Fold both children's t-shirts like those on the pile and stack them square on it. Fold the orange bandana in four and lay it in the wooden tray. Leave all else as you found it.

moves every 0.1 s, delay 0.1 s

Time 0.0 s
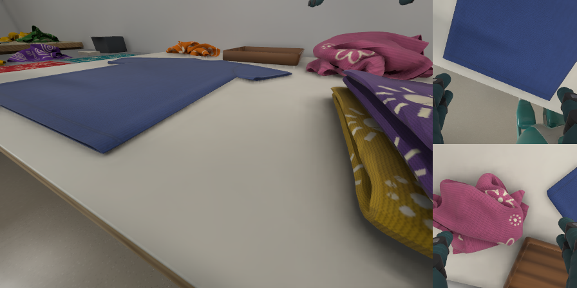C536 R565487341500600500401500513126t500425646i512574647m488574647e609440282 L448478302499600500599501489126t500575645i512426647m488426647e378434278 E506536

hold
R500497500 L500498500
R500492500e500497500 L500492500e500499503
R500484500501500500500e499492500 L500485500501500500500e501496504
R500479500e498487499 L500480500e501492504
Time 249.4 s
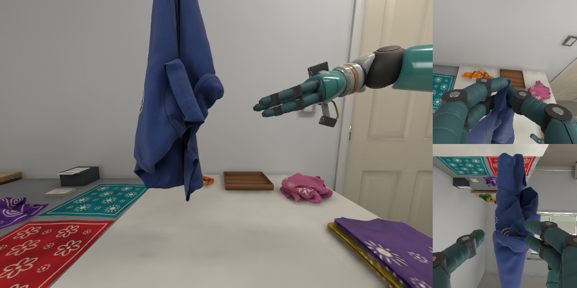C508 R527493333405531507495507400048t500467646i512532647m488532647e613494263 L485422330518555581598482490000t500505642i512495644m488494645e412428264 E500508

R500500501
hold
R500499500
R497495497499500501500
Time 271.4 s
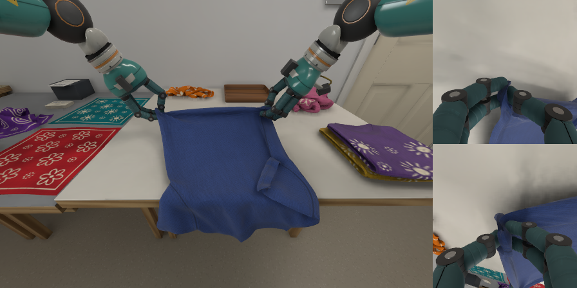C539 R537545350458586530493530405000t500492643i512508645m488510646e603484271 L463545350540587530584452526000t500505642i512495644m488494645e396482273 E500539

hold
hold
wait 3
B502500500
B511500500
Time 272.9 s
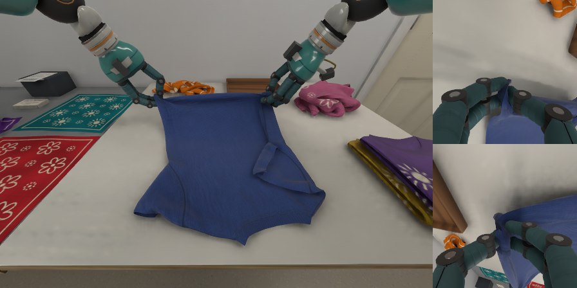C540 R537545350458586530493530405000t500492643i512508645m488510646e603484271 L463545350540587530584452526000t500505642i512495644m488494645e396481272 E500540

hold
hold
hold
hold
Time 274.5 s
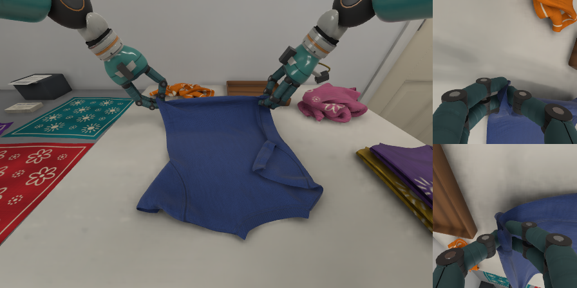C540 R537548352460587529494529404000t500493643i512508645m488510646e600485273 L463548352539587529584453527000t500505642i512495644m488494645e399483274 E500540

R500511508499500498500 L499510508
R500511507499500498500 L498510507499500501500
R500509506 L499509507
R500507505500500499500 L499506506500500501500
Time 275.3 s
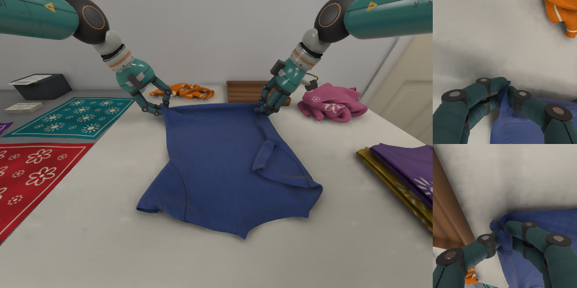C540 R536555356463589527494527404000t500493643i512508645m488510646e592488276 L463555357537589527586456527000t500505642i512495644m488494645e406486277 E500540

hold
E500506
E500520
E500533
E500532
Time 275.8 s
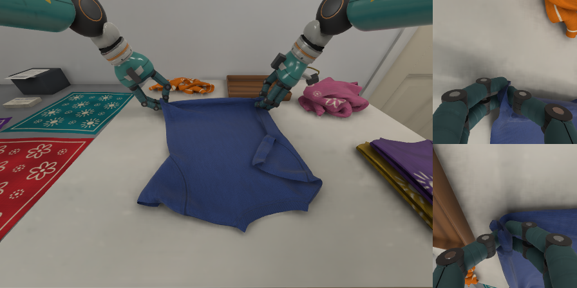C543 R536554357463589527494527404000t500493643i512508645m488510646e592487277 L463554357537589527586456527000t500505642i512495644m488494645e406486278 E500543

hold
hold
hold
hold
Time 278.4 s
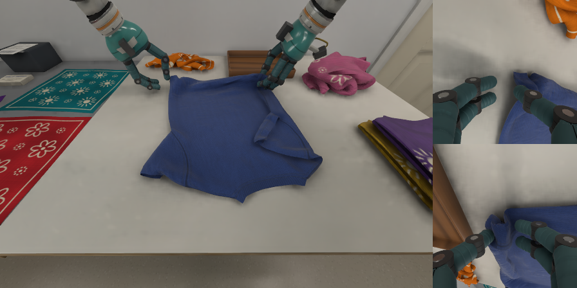C548 R537551358463589527494527404028t500477645i512522646m488522647e593485277 L463552358537589527586456527023t500521646i512481647m488481647e406483278 E500548

Lt500500499i500499500
Rt500497500i500504500m500503500 L499500500t500503500i500497500m500497500
R501499500t500499500i500501500m500501500 Lt500501500i500499500m500499500
R501498499t500496500i500504500m500504500 L499499499499500500500t500504501i500496500m500496500
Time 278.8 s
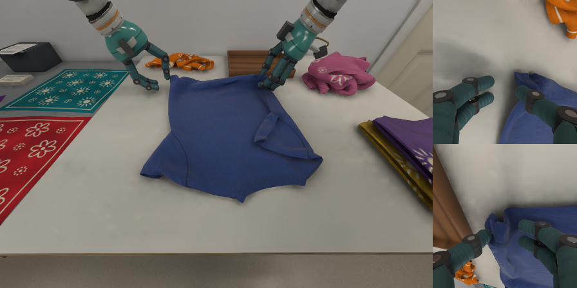C548 R537551358463589527494527404034t500474645i512525647m488525647e593485277 L462552358537589527586456527027t500523645i512478647m488478647e406483278 E500548

R501497499499500499500 L499497498498499501500t500503500
R502493498498500497500 L498493498498498503500
R502487497498500496500t500499500i500501500m500501500 L496488497497497504500
R503482495497500496500 L495484495496497504500
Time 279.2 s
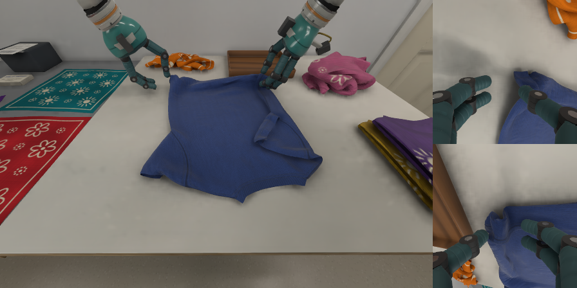C548 R537549357466590526495525403040t500471645i512528647m488528647e593483278 L461549358534591525586459530034t500526646i512475647m488475647e406482279 E500548

R503480493497500496500t500501500 L496482494496497503500
R504482493497500496500 L497483493496496503500
R504485493497499496500i500499500m500499500 L497485492496496503500
R503488491498497496500t500502500i500498500m500498500 L500488491496494503500
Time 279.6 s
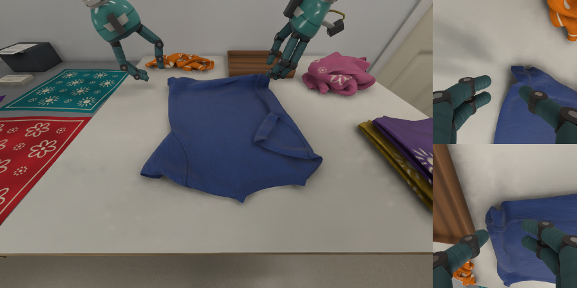C548 R539541354471593522496522402040t500471645i512528647m488528647e595477278 L459542355528594522586466537034t500526645i512475647m488475647e404476279 E500548

R504491489499495496500t500506499i500495499m500495499 L502491489496490502500t500499500i500501500m500501500
R504493488499494496500t500502500i500498500m500498500 L504492487496488501500
R503494486499493496500 L506493484496488500500
R504494484499493496500 L509493482496489500500
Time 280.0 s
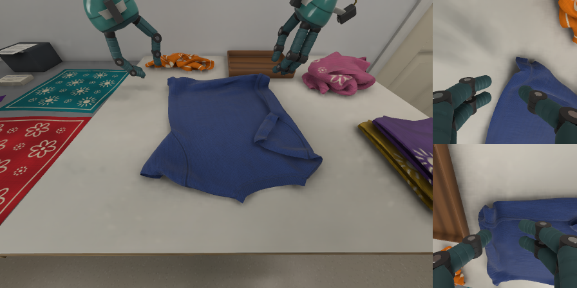C548 R541537348476596518506520402034t500475645i512525646m488525647e598473277 L461538348522596519579471554033t500525645i512476647m488476647e402471279 E500548

R505494482499494496500 L510493480495489500500t500499500
R505495481498494496500m500499500 L511494478495488500500
R504495480498493497500i500499500 L512494477495488501500
R504495479499493497500t500502500i500498500m500498500 L513494477495488501500
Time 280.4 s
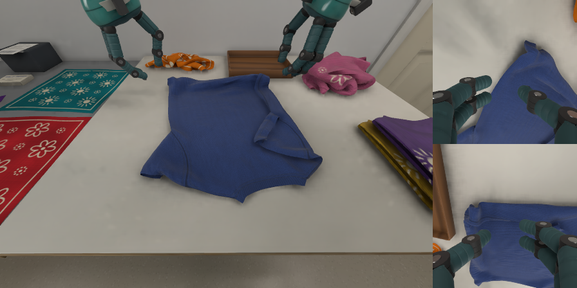C548 R543534339480597514517517403034t500474645i512525647m488525647e603470275 L465535338517597516569476569032t500525645i512476647m488476647e400468278 E500548

R504496478499493496500t500506499i500496499m500496499 L513495476496488500500i500501500m500501500
R504497478499493496500t500502500i500498500m500498500 L514496474496488500500
R503497478499493496500t500506499i500495499m500495499 L514496474495488500500
R503497478499494496500t500498501i500500501m500500501 L515497475495488500500t500499500i500501500m500501500
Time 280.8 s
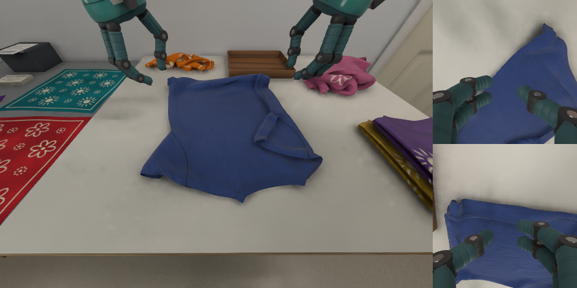C548 R544533331484598511527515405028t500478645i512523646m488522646e606468273 L470533329514598513557481580031t500524645i512477647m488477647e400467278 E500548

R502497479499494496500t500499501 L514497476495488500500
R501498480499493496500 L513497477496488501500
R501499480498493496500 L512498477496488501500e506495503
R501500481498494497500 L512500478496490500500
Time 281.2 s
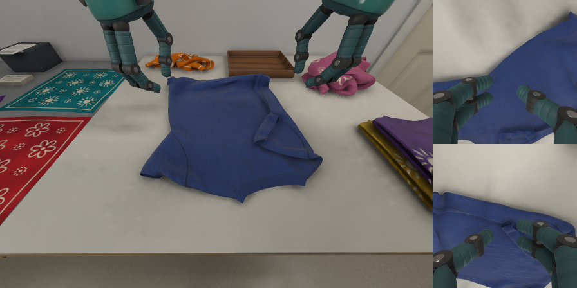C548 R545532321489599509537512408029t500477646i512522647m488522647e609466271 L476532318511599510541487590029t500524645i512477647m488477647e402466279 E500548

R500500482499495498500 L511501480496493501500m500501500
R500502483499495498500 L511502480497494501500
R500502483499495498500 L511502480498495501500
R500504483499495498500 L510503481499496502500
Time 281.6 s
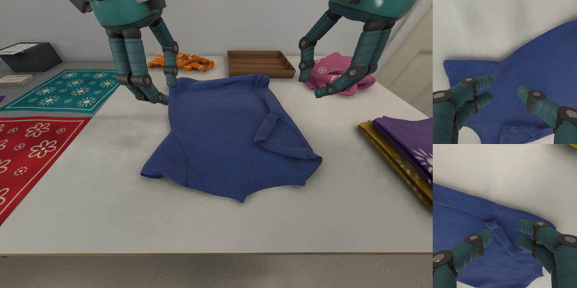C548 R545532314492599506545509411029t500477646i512523647m488522647e611465269 L480532308509599506531491595029t500524645i512477647m488478647e404465280 E500548

R499505484499495498500 L510505481499497502500
R499506484499495499500 L511506480498496501500
R499507484498495499500i500499500m500499500 L510507481498496501500
R499507484498495498500 L510508481499496502500
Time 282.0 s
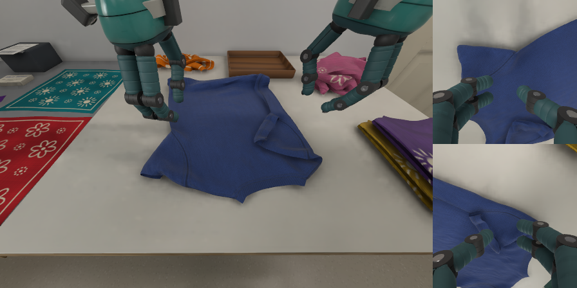C548 R545535305495600504553506415029t500477646i512522647m488522647e613466268 L485535299506600504524494597029t500524645i512477647m488478647e408467282 E500548

R499508484499495498500 L510508481499496502500
R498510484499495499500 L511509481498496501500
R498510484499495499500 L510510482498496501500i500501500
R498511484499495498500 L510512482498496502500t500499500
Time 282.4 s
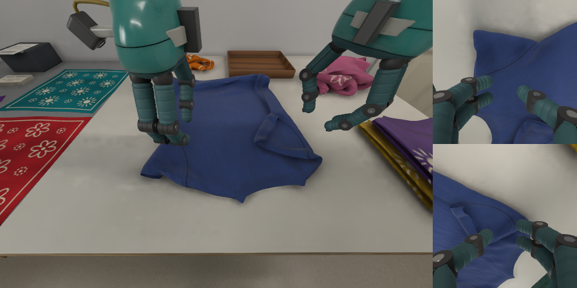C548 R544539299496600502559504419028t500477646i512522647m488522647e613467267 L489538291504600503519497598029t500524645i512477647m488478647e412470283 E500548

R498512485499495498500e498502502 L510512482498496502500
R497512485499495498500 L510512482499496502500
R496512485499495499500 L510513482499496501500e514507503
R497510489 L507510486499497501500e510505502
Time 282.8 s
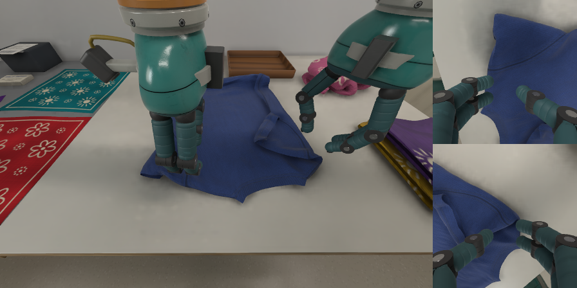C548 R543544291499600500566501424028t500477646i512522647m488522647e612469268 L494545282500600500512500599027t500523645i512478647m488478647e419474285 E500548

R499504495500499500500
hold
L500500501
R500500501
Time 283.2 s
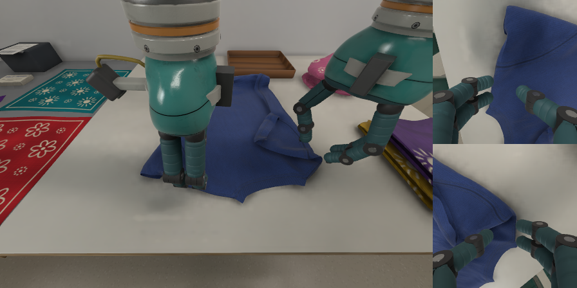C548 R543546290499600500566501425028t500477646i512522647m488522647e612470268 L494545281500600500511500599027t500523645i512478647m488478647e420475286 E500548

hold
hold
L500499499
hold
hold
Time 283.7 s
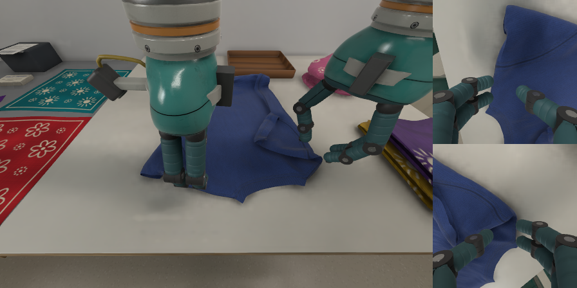C548 R543546290499600500566501425028t500477646i512522647m488522647e612470268 L494545280500600500511500599027t500523645i512478647m488478647e420475286 E500548

L501501500
R497503499499500499500 L503503501
R494506497t500501500 L505506502499501500500
R492508497 L506509503
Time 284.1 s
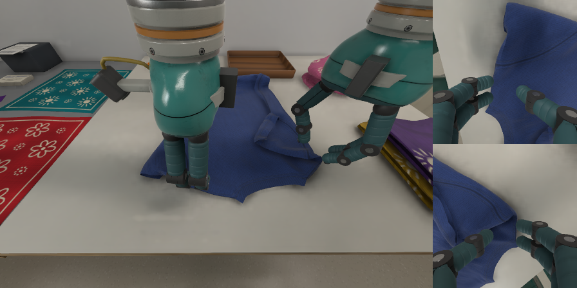C548 R542546290500600499566499425028t500477646i512522647m488522647e611471269 L495546281500600500511500599027t500523645i512478647m488478647e421476286 E500548

R492510497499500499500 L507510502499501500500m500501500
R493512497 L506512502499502500500i500501500
R493513498499500499500 L504513502499502500500
R495513499 L503513501
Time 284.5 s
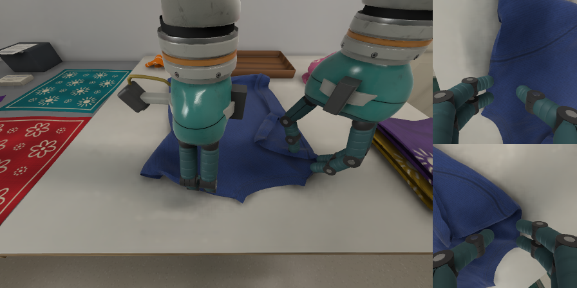C548 R538552288502600498566497425027t500478646i512522647m488522647e607475271 L498552282500600498514502599027t500523645i512479647m488479647e425479286 E500548

R498513499 L502512501500501500500
R500511499 L500510500
R500508500 L500508500
R500505500 L500505500
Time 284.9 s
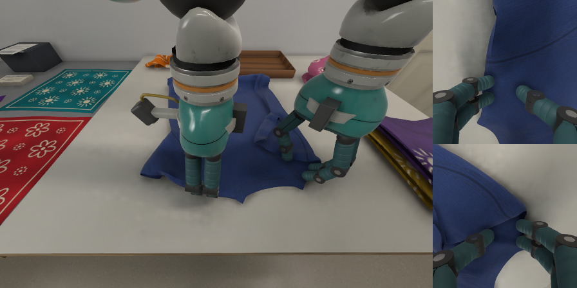C548 R537556288502600498566497425027t500478646i512522647m488522647e606478272 L499556282500600498515502599026t500522645i512479647m488479647e425482285 E500548

hold
Lt500500501
Rt500499500
Rt500501500i500499499m500498499 Lt500498501i500501500m500501500
Rt500504499i500496499m500495499 Lt500496499i500504499m500504499
R500501501t500508498i500493498m500492498 Lt500491497i500508498m500508498
Rt500512496i500490497m500490497 L499504500t500489496i500510497m500510497
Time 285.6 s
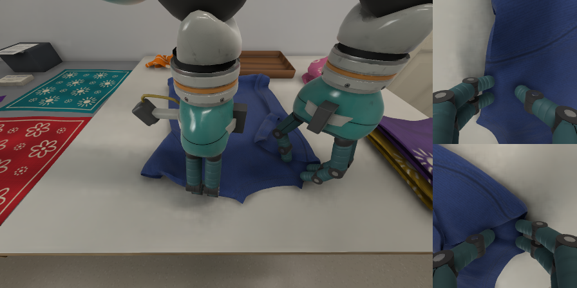C548 R537557288502600498566498425022t500480645i512520646m488519646e606478272 L499556282500600498515502599022t500520645i512481646m488481646e425482285 E500548

Rt500509497m500493498 Li500507498m500507498
Rt500504499i500497499m500497499 Lt500497500i500503500m500503500
Rt500499501i500500501m500500501 Lt500501501i500499501m500500501
Rt500497502i500502502m500501501 Lt500503502
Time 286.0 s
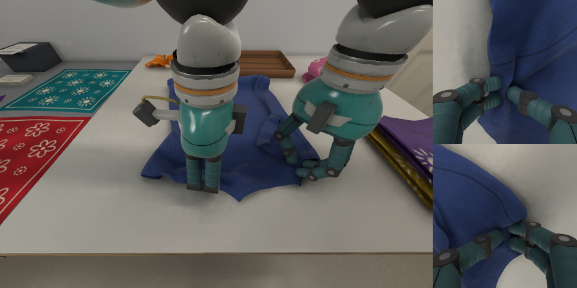C548 R537557288502600498566497425006t500489642i512512644m488512644e606478272 L499556282500600498515502599006t500511642i512489644m488488644e425482285 E500548

Rt500495502i500503502m500503501 L500502500t500504502i500496502m500497502
R499501501t500495502m500504501 L500502501t500506503i500495502m500495502
Rt500495502i500503501 Lt500507504i500494503m500494503
Rt500496502m500503501 Lt500508504i500494503m500494503
R500501501 Lt500505503i500497502m500496502
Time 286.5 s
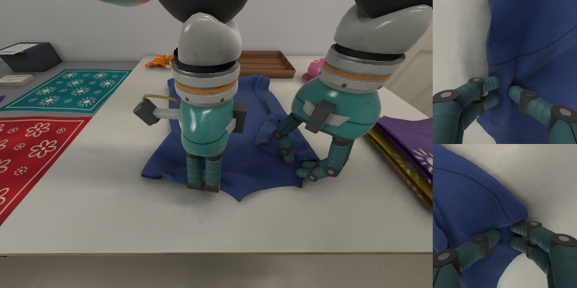C548 R537557289502600498566497425013t500485644i512515646m488515646e605479272 L499556283500600498515502599011t500514644i512486645m488486645e426482285 E500548

Rt500502500i500498500m500498500 L499504500t500498500i500502500m500502500
R499501501t500507497i500493498m500494498 Lt500494498i500506498m500505498
Rt500510496i500491497m500491497 L499504501t500496499i500504499m500504499
Rt500508497m500493498 Lt500498500m500502500
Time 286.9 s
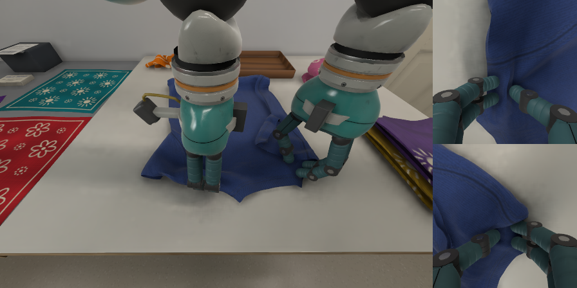C548 R537557289502600498566497425010t500487644i512514646m488514646e605479272 L499556283500600498515502599010t500513644i512486646m488486646e426482285 E500548

Rt500502500i500497500m500497500 Lt500501501i500499501
Rt500502500i500498500m500498500 Lt500499500i500501500m500501500
Rt500500501i500499501m500500501
R499501501t500503500i500498500m500498500 L500504500t500497499i500503499m500503499
Rt500502500 Lt500494498i500505499m500505499
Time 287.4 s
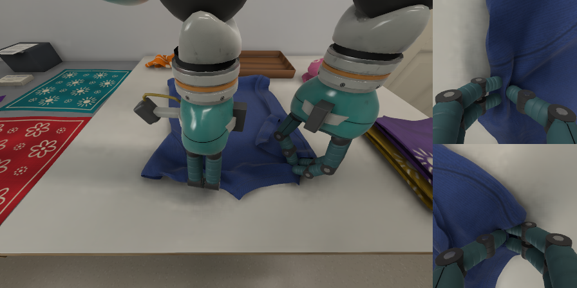C548 R537557289502600498566497425000t500493642i512508645m488508645e605479272 L499556283500600498515502599004t500510644i512489645m488489645e426482285 E500548

R499501501t500505499i500495499m500495499 L499503500t500493497i500506498m500507498
Rm500496499 L499503501t500493497i500506498
R499500501t500506498i500494498m500495499 Lt500493497m500506498
R499501502i500494498 L500503501m500506498
